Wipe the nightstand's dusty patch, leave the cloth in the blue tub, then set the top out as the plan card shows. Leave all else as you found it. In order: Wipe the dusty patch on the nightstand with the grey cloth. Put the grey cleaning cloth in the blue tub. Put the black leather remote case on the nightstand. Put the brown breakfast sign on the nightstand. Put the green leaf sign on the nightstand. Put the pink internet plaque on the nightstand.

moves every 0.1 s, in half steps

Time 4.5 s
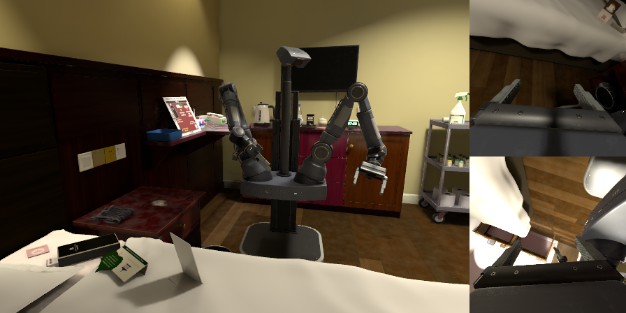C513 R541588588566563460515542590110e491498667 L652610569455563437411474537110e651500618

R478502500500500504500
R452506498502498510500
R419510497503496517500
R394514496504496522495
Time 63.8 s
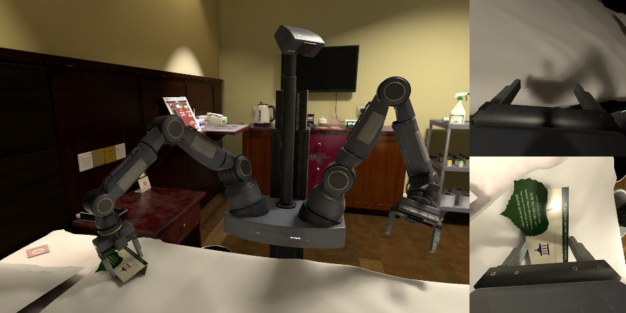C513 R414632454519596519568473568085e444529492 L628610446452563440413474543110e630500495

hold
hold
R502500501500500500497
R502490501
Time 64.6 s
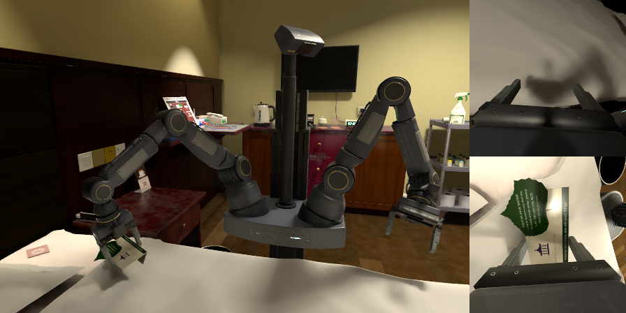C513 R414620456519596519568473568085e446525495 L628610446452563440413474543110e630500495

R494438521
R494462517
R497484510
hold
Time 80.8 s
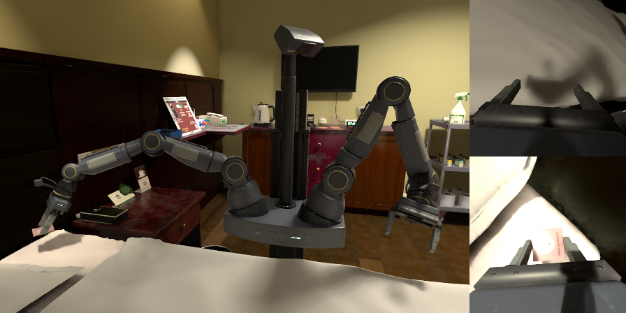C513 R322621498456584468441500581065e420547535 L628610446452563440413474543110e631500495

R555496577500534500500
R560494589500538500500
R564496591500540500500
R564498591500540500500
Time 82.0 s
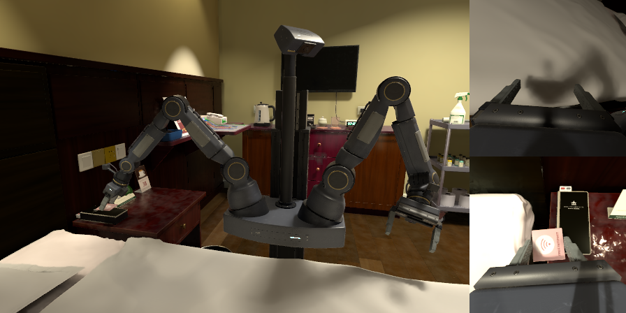C513 R360620551446584510519500598065e443513537 L628610446452563440413474543110e631500495

R565498589500540500500
R565498589500538500500
R567500590500538500500
R566502587501538498500
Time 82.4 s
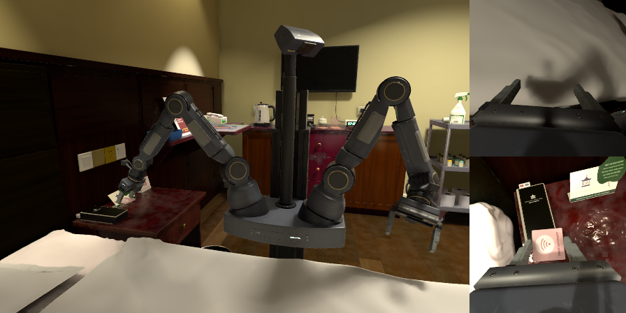C513 R373620569451584524545500589065e446510535 L628610446452563440413474543110e631500495

R566502587500540500500
R567504590500540500500
R568506591500540500500
R569506589501540498500
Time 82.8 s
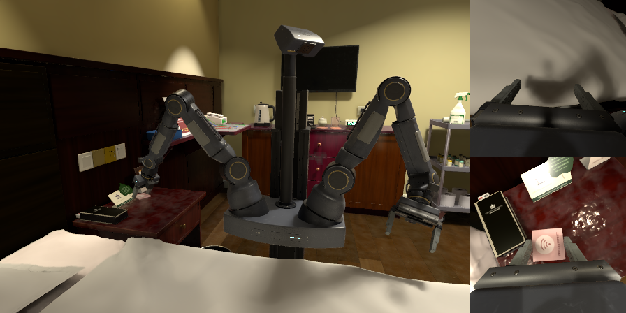C513 R386621587460584537568500573065e447510535 L628610446452563440413474543110e631500495

R569506589500540500500
R568508586500540500500
R570510587500540500500
R570510587501540498500
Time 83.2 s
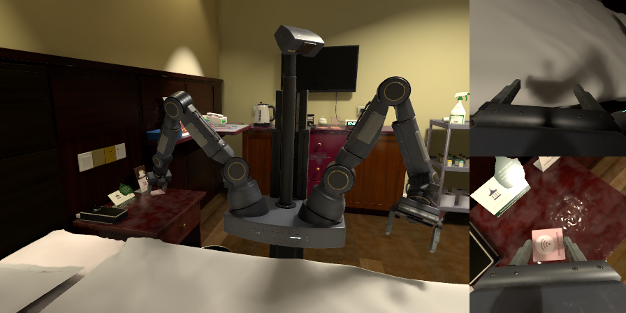C513 R400622605472584546586500551065e444511538 L628610446452563440413474543110e631500495

R568508586500540500500
R567508585500540500500
R569508584500540500500
R569508584501538498500
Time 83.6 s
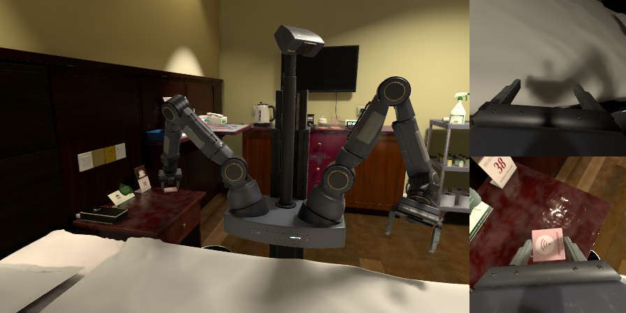C513 R414624622486584552597500525065e441515545 L628610446452563440413474543110e631500495

R571508585501540498500
R569510584500540500500
R568510582500538500500
R570508583500540500500e486536554
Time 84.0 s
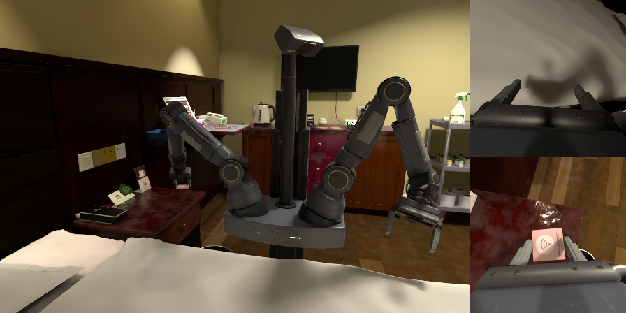C513 R428627640501584554600500497065e436522553 L628610446452563440413474543110e631500495

R568510579502538501500
R560524568502532501500
R546542555500526500500
R525554531500516500500
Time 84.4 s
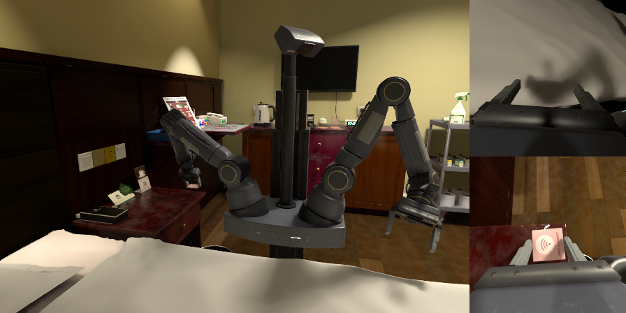C513 R440632654514584552597500474065e433531564 L628610446451563440413474543110e630500495

R510558512
R500546500
R499530497
R501512498
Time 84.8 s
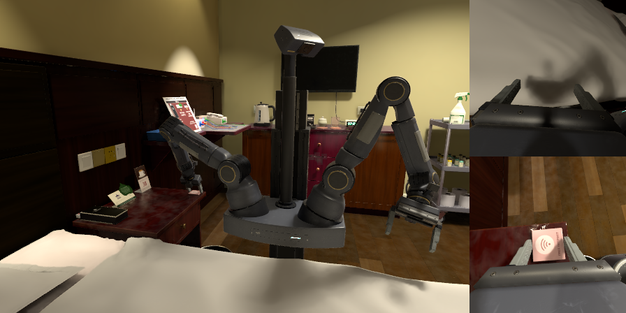C513 R441642656515584552596500471065e431538568 L628609446452563440413474543110e630500495

R501504498
hold
hold
R500500500500500500520
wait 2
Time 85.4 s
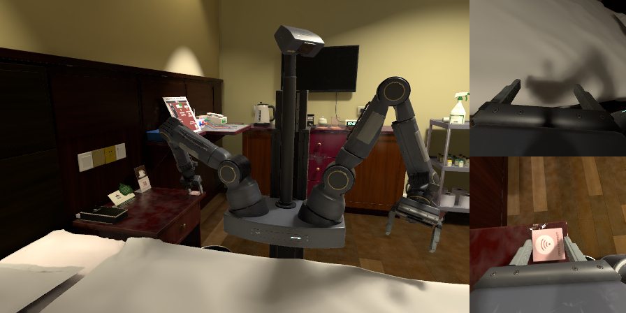C513 R442642655516584552596500471065e430539568 L628610446452563440413474543110e630500495

hold
hold
hold
hold
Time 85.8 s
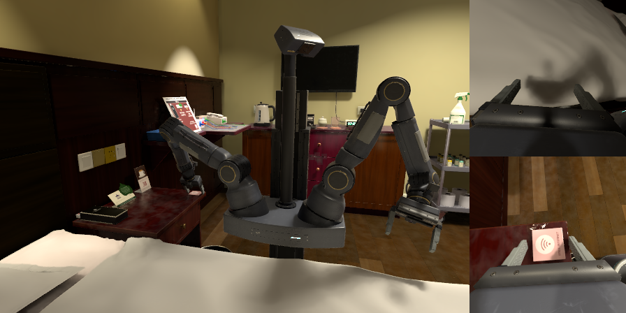C513 R441642655516584552596500471085e431539568 L628610446452563440413474543110e630500495

hold
R498490495
R496476487
R495454475
R495430466
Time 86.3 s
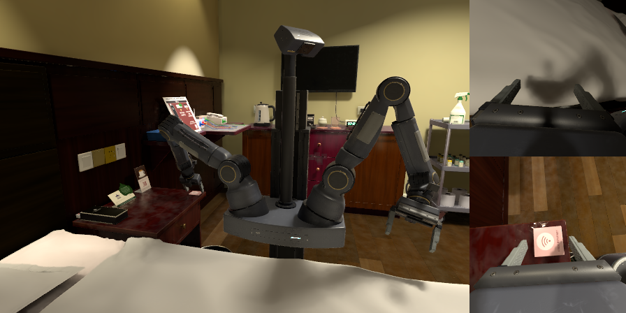C513 R441638653515584552596500471085e431535565 L628609446452563440413474543110e630500495

R500414464500500500509
R509402473
R520400483500500500520
R524402492
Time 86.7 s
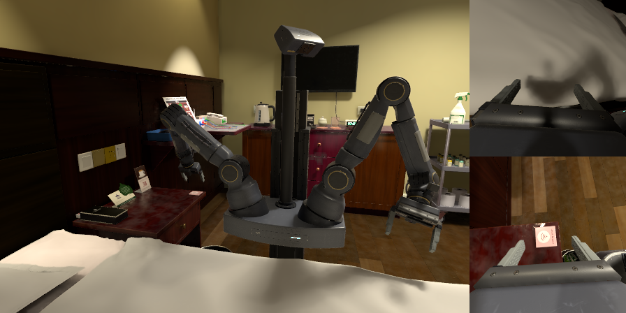C513 R442619647515584552596500472103e437522555 L628610446452563440413474543110e630500495

R523414494500500500507
R519436498
R513460497
R504484500
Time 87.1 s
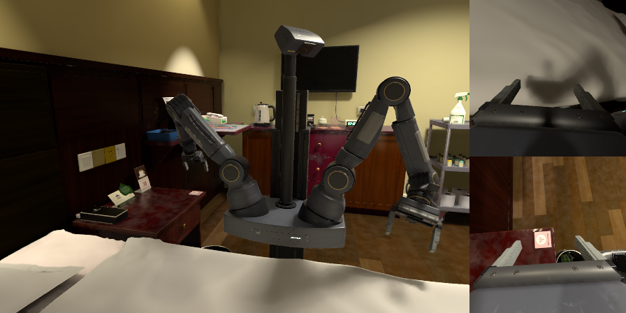C513 R446605647515584552596501472110e444514550 L628610446452563440413474543110e630500495

hold
hold
hold
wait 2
R498500499
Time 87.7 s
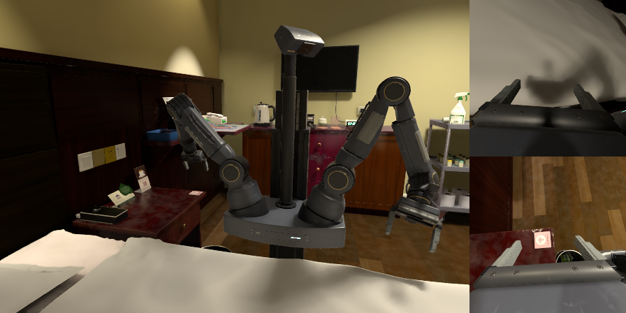C513 R446605647515584552596500472110e444514550 L628610446452563440413474543110e630500495

hold
hold
hold
hold
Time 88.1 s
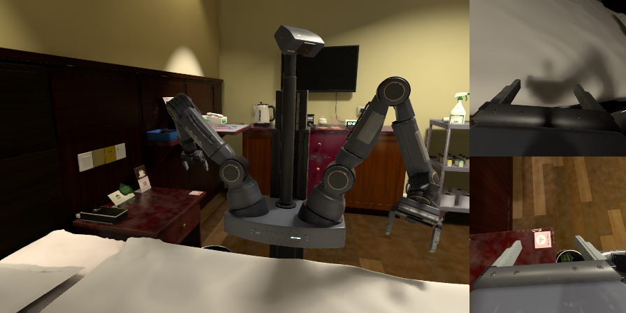C513 R446605647515584552596500472110e444514550 L628610446452563440413474543110e630500495

hold
hold
hold
hold
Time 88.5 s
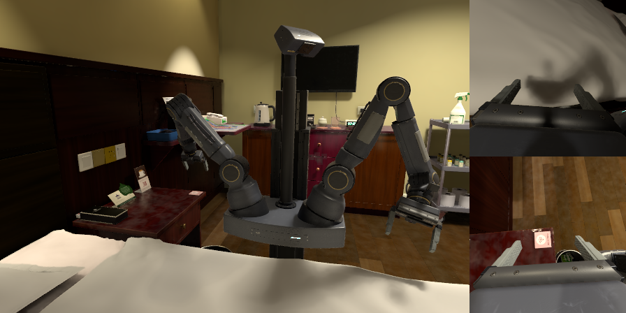C513 R446605647515584552596500472110e444514550 L628610446452563440413474543110e630500495

done
